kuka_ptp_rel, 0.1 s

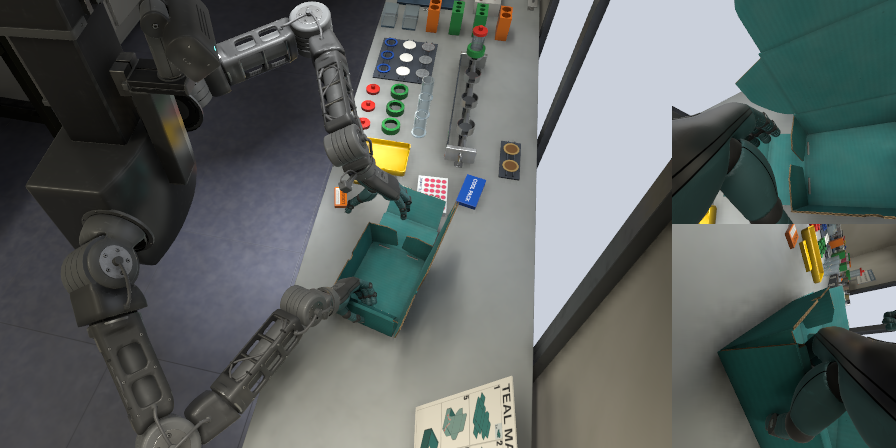R joints 39 51 -65 120 35 -44 -25, 493 -96 46, 60 -9 -80, 11 99 -2, 31, tips 16 25 124, 20 75 126, 4 67 124, -13 68 122. L joints 100 38 -101 114 68 -80 88, 503 89 189, -17 -4 -99, -98 -14 17, 96, tips 15 20 118, 21 -113 120, 4 -114 121, -12 -115 117. Torso joints 305. Base. Camera 530 -656 1178, -10 58 -81, 99 13 -2

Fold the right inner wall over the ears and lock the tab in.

R: PTP_REL {A1 1.03, A2 0.41, A3 -0.71, A4 -0.44, A5 2.66, A6 0.85, A7 -2.75}
R: GRIP(15.8)
L: PTP_REL {A1 -0.01, A2 -0.13, A3 0.06, A4 -0.19, A5 0.17, A6 -0.20, A7 0.14}
L: SET_thumb({thumb_x 0.1, thumb_y -1.1, thumb_z 0.6})
